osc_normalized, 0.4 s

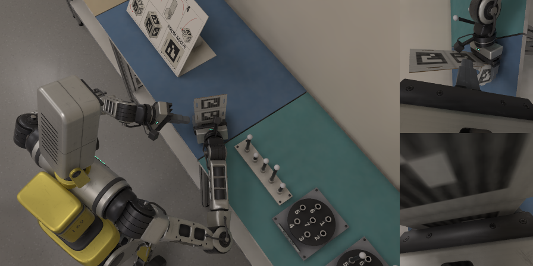R 527 -107 866, 61 66 -43, 74 -68 1, 92. L 405 -107 1032, 62 -60 -50, -37 34 -87, 0. Camera -45 -550 2265, 32 27 -91, 62 -79 -2

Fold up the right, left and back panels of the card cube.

[0.000, 0.000, 0.000, 0.000, 0.000, 0.000, -0.65, 0.081, -0.072, 0.001, 0.000, 0.000, 0.000, 1.00]
